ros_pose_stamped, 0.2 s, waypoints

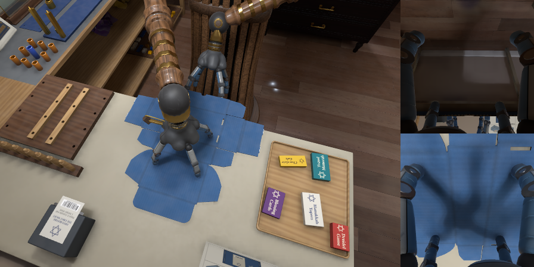R 574 10 817, 1 0 -100, -72 70 0, 195, tips 0 -110 179, 111 1 178, 0 111 178, -109 0 179. L 245 1 749, 57 1 -82, -59 70 -40, 195, tips 0 110 179, 110 0 179, 0 -109 179, -109 0 179. Base. Camera 879 185 1555, -45 -16 -88, -31 95 -2
right_pose: {position: {x: 0.5742, y: 0.0100, z: 0.8174}, orientation: {x: -0.389, y: 0.921, z: 0.000, w: 0.003}}
right_gripper: {position: 0.1954}
right_thumb: {thumb_x: 0.0000, thumb_y: -0.1103, thumb_z: 0.1788}
right_index: {index_x: 0.1112, index_y: 0.0007, index_z: 0.1780}
right_middle: {middle_x: 0.0003, middle_y: 0.1107, middle_z: 0.1781}
right_ring: {ring_x: -0.1095, ring_y: 0.0004, ring_z: 0.1793}
left_pose: {position: {x: 0.2454, y: 0.0008, z: 0.7495}, orientation: {x: -0.371, y: 0.879, z: -0.114, w: 0.276}}
left_gripper: {position: 0.1954}
left_thumb: {thumb_x: 0.0000, thumb_y: 0.1097, thumb_z: 0.1789}
left_index: {index_x: 0.1098, index_y: 0.0000, index_z: 0.1788}
left_middle: {middle_x: 0.0000, middle_y: -0.1090, middle_z: 0.1794}
left_ring: {ring_x: -0.1094, ring_y: 0.0003, ring_z: 0.1790}
base: {forward: 0.0000, left: 0.0000, turn_left: 0.000}

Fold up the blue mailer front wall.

right_pose: {position: {x: 0.5731, y: 0.0091, z: 0.8086}, orientation: {x: -0.389, y: 0.921, z: 0.000, w: 0.001}}
right_gripper: {position: 0.1865}
right_thumb: {thumb_x: 0.0000, thumb_y: -0.1083, thumb_z: 0.1798}
right_index: {index_x: 0.1072, index_y: -0.0014, index_z: 0.1800}
right_middle: {middle_x: -0.0017, middle_y: 0.1068, middle_z: 0.1800}
right_ring: {ring_x: -0.1115, ring_y: -0.0016, ring_z: 0.1783}
left_pose: {position: {x: 0.2793, y: 0.0025, z: 0.8102}, orientation: {x: -0.373, y: 0.884, z: -0.108, w: 0.261}}
left_thumb: {thumb_x: 0.0000, thumb_y: 0.1098, thumb_z: 0.1788}
left_middle: {middle_x: -0.0001, middle_y: -0.1101, middle_z: 0.1788}
left_ring: {ring_x: -0.1098, ring_y: 0.0000, ring_z: 0.1788}
base: {forward: -0.0002, left: 0.0002, turn_left: 0.000}
